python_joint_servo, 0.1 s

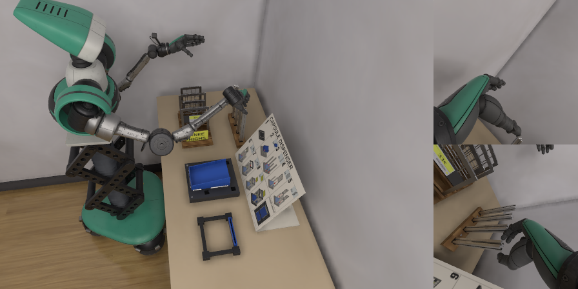R joints 63 15 -29 65 62 -75 -78, 671 -88 243, 53 1 -85, 0 100 1, 30, tips 15 24 124, 24 69 125, 6 69 125, -10 40 66, -21 39 60. L joints -1 6 14 138 22 -38 66, 499 252 374, 80 -59 -5, -58 -76 -29, 96, tips 15 12 123, 21 -106 124, 4 -106 125, -13 -107 122, -28 -104 102. Torso joints 317. Base. Camera 332 -1114 1209, 14 65 -75, 98 -18 3
right.servo_j([1.102, 0.262, -0.503, 1.133, 1.080, -1.304, -1.367])
right.gripper.move(0.030)
right.move_thumb(0.015, 0.024, 0.124)
right.move_index(0.024, 0.069, 0.125)
right.move_middle(0.006, 0.069, 0.125)
right.move_ring(-0.010, 0.040, 0.066)
right.move_little(-0.021, 0.039, 0.060)
left.servo_j([-0.018, 0.098, 0.240, 2.413, 0.377, -0.662, 1.148])
left.gripper.move(0.096)
left.move_thumb(0.015, 0.012, 0.123)
left.move_index(0.021, -0.106, 0.124)
left.move_middle(0.004, -0.106, 0.125)
left.move_ring(-0.013, -0.107, 0.122)
left.move_little(-0.028, -0.104, 0.102)
torso.move(0.317)
base.move(0.000, 0.000, 0.000)

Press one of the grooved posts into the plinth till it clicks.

right.servo_j([1.067, 0.261, -0.506, 1.127, 1.076, -1.272, -1.390])
right.gripper.move(0.024)
right.move_thumb(0.015, 0.027, 0.124)
right.move_index(0.024, 0.065, 0.125)
right.move_middle(0.006, 0.065, 0.125)
